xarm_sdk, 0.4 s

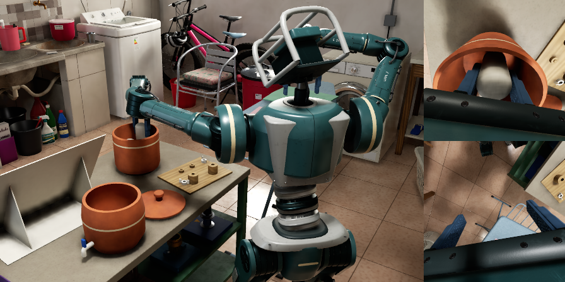R 332 -119 359, 0 0 -100, 0 100 0, 110. L 539 472 145, -2 1 -100, -68 -73 0, 49. Base. Camera -1153 465 865, 90 -15 -41, -16 -99 0
right.set_servo_cartesian([332.0, -118.9, 359.4, 179.9, 0.0, 180.0])
right.set_gripper_position(850)
left.set_servo_cartesian([539.1, 472.3, 145.3, 179.7, 0.9, -42.8])
left.set_gripper_position(375)
base.move(0.0, 0.0, 0.0)

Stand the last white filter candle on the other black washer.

right.set_servo_cartesian([331.7, -119.2, 359.5, 179.9, 0.0, 180.0])
left.set_servo_cartesian([538.8, 471.9, 136.1, 179.8, 1.0, -43.2])
left.set_gripper_position(306)
base.move(0.0, -0.1, 0.0)
